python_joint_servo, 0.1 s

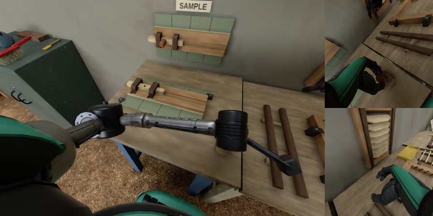R joints 35 30 -9 101 5 -80 88, 639 -339 142, 58 27 -77, 42 -91 0, 48, tips 15 15 125, 24 78 125, 6 78 125, -10 40 66, -21 39 59. L joints 55 17 -73 121 21 -96 62, 371 -87 60, 0 1 -100, -93 37 0, 23, tips 15 -27 124, 23 -65 125, 6 -66 125, -10 -40 60, -21 -40 54. Torso joints 258. Base. Head 22 44. Camera 123 30 467, 59 27 -77, 37 -93 -4
right.servo_j([0.602, 0.517, -0.155, 1.764, 0.092, -1.394, 1.534])
right.gripper.move(0.048)
right.move_thumb(0.015, 0.015, 0.125)
right.move_index(0.024, 0.078, 0.125)
right.move_middle(0.006, 0.078, 0.125)
right.move_ring(-0.010, 0.040, 0.066)
right.move_little(-0.021, 0.039, 0.059)
left.servo_j([0.964, 0.290, -1.280, 2.108, 0.371, -1.667, 1.078])
left.gripper.move(0.023)
left.move_thumb(0.015, -0.027, 0.124)
left.move_index(0.023, -0.065, 0.125)
left.move_middle(0.006, -0.066, 0.125)
left.move_ring(-0.010, -0.040, 0.060)
left.move_little(-0.021, -0.040, 0.054)
torso.move(0.258)
base.move(0.000, 0.000, 0.000)
head.move(0.379, 0.770)

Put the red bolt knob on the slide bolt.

right.move_index(0.024, 0.079, 0.125)
right.move_middle(0.006, 0.079, 0.125)
right.move_ring(-0.010, 0.040, 0.065)
left.servo_j([0.991, 0.270, -1.238, 2.127, 0.408, -1.727, 1.072])
left.gripper.move(0.009)
left.move_thumb(0.016, -0.039, 0.121)
left.move_index(0.023, -0.059, 0.124)
left.move_middle(0.006, -0.061, 0.123)
left.move_ring(-0.010, -0.041, 0.057)
left.move_little(-0.021, -0.041, 0.052)
